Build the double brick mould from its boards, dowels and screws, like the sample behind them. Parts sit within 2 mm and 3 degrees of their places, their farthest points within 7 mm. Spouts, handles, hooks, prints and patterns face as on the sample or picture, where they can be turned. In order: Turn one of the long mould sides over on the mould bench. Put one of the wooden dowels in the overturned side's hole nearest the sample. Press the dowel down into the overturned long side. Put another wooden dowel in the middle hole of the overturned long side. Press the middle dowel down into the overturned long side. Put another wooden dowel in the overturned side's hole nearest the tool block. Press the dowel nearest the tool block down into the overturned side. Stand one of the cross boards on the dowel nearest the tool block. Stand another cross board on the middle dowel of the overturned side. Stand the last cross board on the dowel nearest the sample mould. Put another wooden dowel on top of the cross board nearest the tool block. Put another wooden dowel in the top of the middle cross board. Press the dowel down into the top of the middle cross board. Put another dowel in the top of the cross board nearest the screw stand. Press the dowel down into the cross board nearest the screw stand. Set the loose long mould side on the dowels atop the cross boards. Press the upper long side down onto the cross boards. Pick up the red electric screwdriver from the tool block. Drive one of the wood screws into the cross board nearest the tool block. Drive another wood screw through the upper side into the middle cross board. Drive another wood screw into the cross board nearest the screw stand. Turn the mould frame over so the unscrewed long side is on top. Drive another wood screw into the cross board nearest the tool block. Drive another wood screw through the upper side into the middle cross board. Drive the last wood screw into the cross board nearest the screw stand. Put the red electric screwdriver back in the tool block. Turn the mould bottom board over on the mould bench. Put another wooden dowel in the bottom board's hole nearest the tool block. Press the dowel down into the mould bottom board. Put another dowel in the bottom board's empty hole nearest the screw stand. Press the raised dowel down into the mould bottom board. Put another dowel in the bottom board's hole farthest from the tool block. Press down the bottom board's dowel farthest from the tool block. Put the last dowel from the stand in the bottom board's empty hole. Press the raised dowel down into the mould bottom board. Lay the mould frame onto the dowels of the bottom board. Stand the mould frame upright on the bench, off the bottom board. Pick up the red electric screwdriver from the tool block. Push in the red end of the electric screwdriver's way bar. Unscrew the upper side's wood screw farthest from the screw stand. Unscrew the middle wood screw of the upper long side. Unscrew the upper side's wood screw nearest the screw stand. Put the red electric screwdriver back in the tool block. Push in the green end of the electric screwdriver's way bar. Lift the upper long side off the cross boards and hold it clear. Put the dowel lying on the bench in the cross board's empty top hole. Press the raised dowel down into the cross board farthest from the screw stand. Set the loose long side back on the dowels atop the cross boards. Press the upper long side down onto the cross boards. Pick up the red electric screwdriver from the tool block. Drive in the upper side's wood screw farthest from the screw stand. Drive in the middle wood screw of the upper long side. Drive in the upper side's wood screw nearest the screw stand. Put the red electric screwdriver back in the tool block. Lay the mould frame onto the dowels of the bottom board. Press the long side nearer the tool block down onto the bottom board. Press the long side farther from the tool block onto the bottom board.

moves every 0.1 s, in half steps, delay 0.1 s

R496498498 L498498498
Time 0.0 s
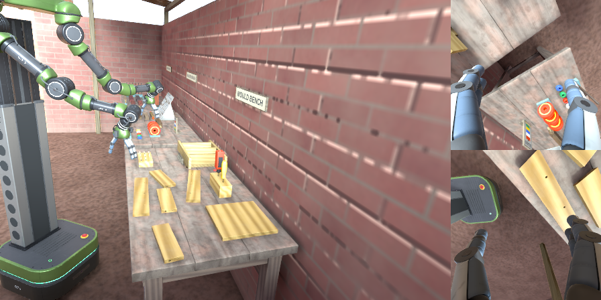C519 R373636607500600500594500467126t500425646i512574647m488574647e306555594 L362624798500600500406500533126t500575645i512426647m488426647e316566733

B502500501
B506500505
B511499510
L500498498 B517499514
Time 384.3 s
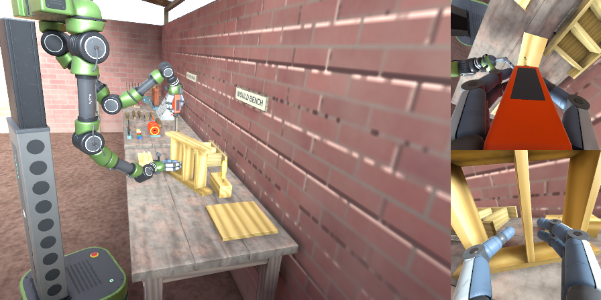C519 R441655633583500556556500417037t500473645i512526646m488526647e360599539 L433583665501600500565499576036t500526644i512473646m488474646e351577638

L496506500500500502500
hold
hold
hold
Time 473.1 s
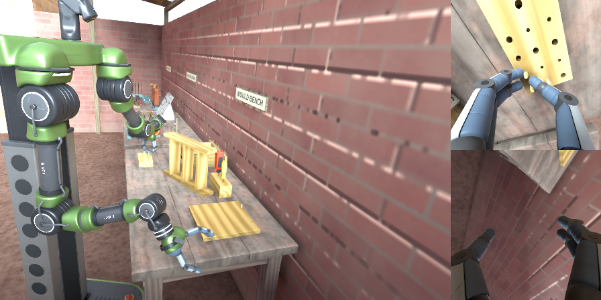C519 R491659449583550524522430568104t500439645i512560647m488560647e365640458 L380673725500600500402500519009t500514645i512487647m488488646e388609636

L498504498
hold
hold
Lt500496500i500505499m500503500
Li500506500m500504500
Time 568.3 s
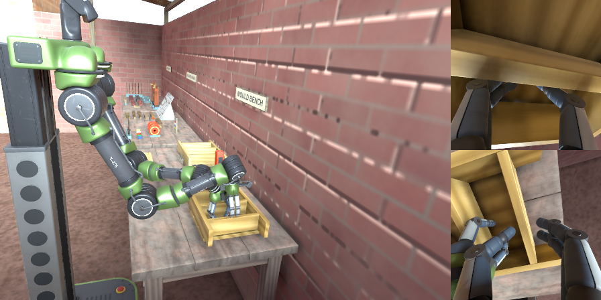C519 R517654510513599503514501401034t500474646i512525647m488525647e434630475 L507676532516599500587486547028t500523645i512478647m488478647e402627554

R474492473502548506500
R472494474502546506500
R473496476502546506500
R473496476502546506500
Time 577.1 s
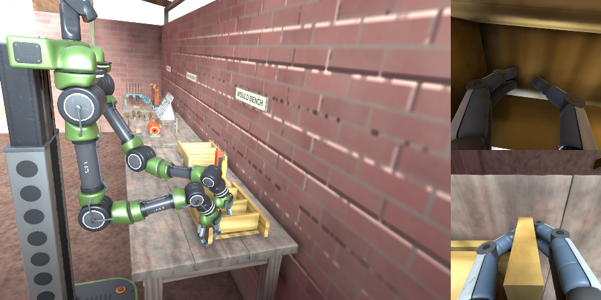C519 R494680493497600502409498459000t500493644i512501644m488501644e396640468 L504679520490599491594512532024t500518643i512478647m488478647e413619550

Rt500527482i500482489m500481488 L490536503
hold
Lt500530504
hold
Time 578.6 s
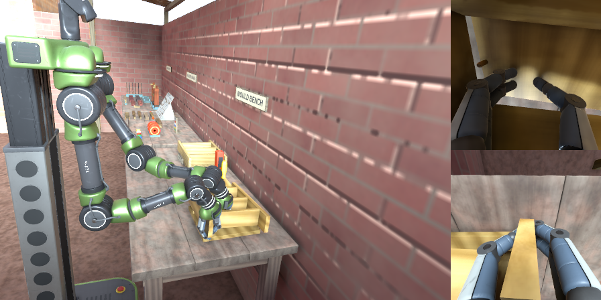C519 R494674493498600503409499459000t500494643i512500643m488500644e397640468 L504679520490599493594512532026t500521643i512478647m488478647e413618549

L490536503
L490536503498500508500t500527506
Lt500526506
hold
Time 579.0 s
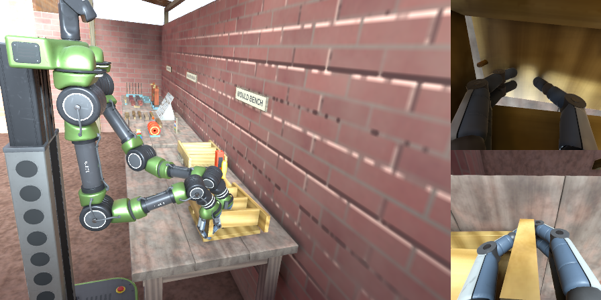C519 R494674493498600502409499459000t500494643i512500643m488500644e398640468 L504679520490599494594512532026t500520644i512478647m488478647e414618549

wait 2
R502488496 Lt500527505
R502492496
R502496496
R504498496 L490536503t500528505
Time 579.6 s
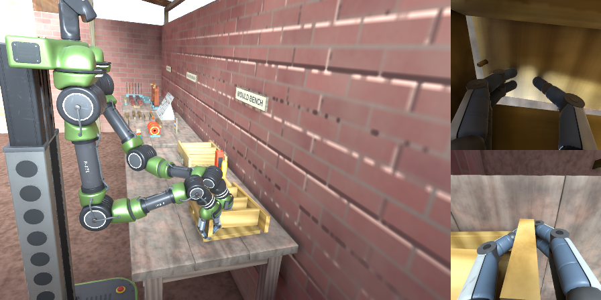C519 R494675493498600503409499459000t500494643i512500643m488500644e397640468 L504679520489599494594512532025t500520644i512478647m488478647e414618549

R504498496 L488530503
R504498496 L488522503498500506500t500528504
R504496496 L488514503t500528504
R502494496 L490506503500500504500
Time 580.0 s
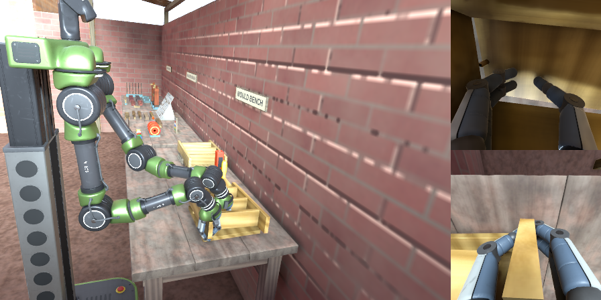C519 R494677493498600503409499459000t500495642i512500643m488500644e397640468 L504679519489599494594512532028t500523645i512478647m488478647e413618549

L492498504
L492494506500500502500t500521502
R500488498t500525483 L492496504t500513501
Lt500504500
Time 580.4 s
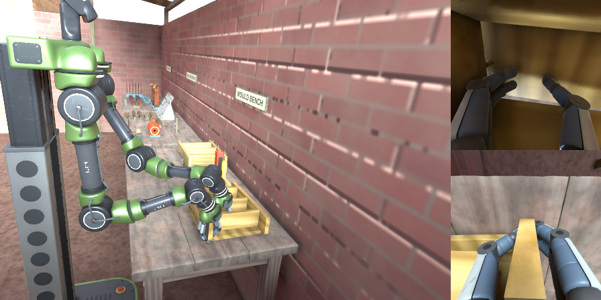C519 R495677493498600503409499459000t500495642i512500643m488500644e397640468 L503678519489599495594512532045t500540649i512478647m488478647e412619549

Lt500496500
Lt500491499
Lt500488499
Lt500486498
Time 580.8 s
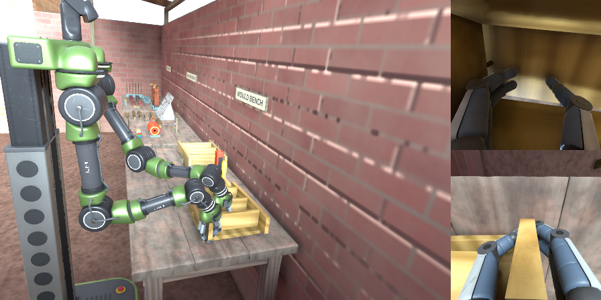C519 R495677493498600503409499459000t500496642i512500643m488500644e396640468 L503677520489599495594513532047t500541649i512478647m488478647e412619549

Rt500524484i500482489 Lt500487498
Lt500488497
L496500502t500491497
R498490500 Lt500493498
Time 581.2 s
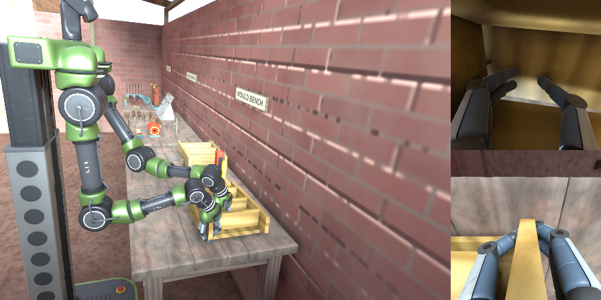C519 R495677493499600503409500459000t500496642i512500643m488500644e396640468 L503677520488599495594513532032t500526646i512478647m488478647e412619549

Lt500497499
Lt500501501
L498492502t500507501i500496500m500495500
L498474504t500507501
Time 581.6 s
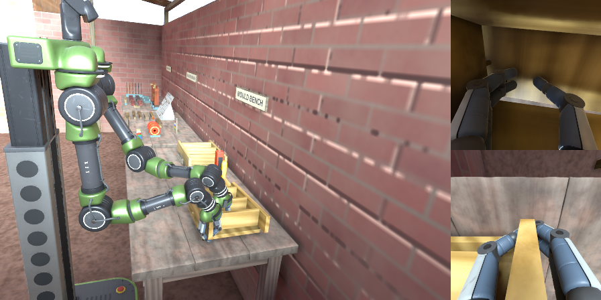C519 R495677493499600503409500459000t500496642i512500643m488500644e396640468 L503678520488599494594513532026t500521645i512478647m488478647e412619550

L500450506t500506501
L505424510t500503500i500498499
L509402516
L517384521
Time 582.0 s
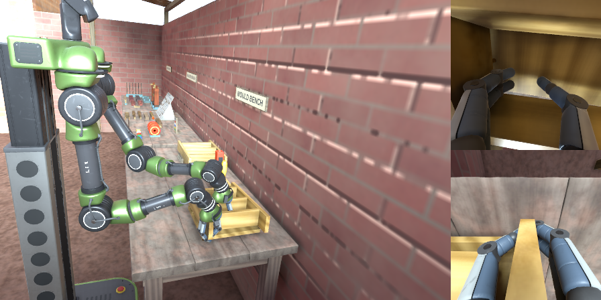C519 R495677493499600503409500459000t500496642i512500643m488500644e396640468 L503671520488599494594513532037t500528646i512474647m488474647e413619550

L519380525498498500500i500499500
L517402523490488499500
L509434521482478499500
L503464518476468499500
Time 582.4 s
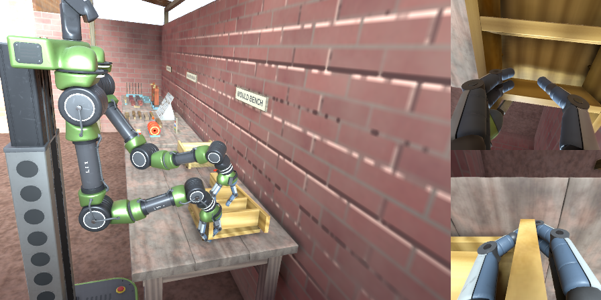C519 R495677493499600503409500459000t500496642i512500643m488500644e396640468 L507652524489599492593513534038t500528645i512473646m488473647e417615550

L499480514472464500500
L497488512470462498500
L495492510470464498500
L495492510472464500500
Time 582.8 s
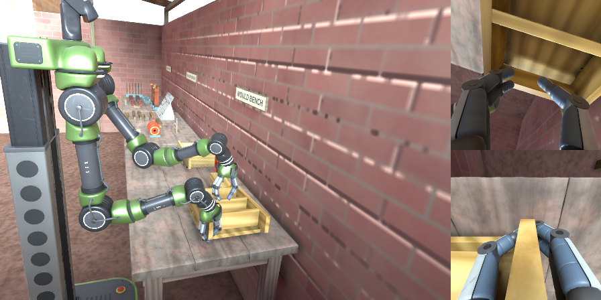C519 R495677493499600503409500459000t500496642i512500643m488500644e396640468 L508647526493596475585519549038t500528645i512473646m488473647e417616554

L497492510472464500500
L497492510472462502500
L495494510470462502500
L495494510470462502500
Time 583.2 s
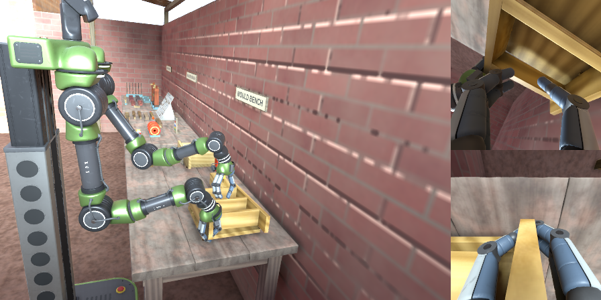C519 R495677493499600503409500459000t500496642i512500643m488500644e396640468 L508646527500591458572529563038t500528645i512473646m488473647e415619558

L495494512472462502500
L495492510472462502500
L495494510472462502500
L494496508472462504500
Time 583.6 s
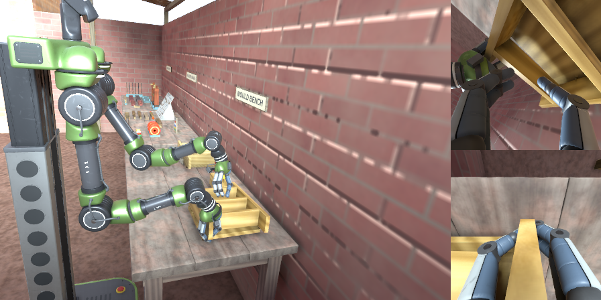C519 R495677493499600503409500459000t500496642i512500643m488500644e396640468 L507645529511582444556541572038t500528645i512473646m488473647e412622562

L494496508474462504500
L494496508474462504500
L494494508474462504500
L494496508472462506500
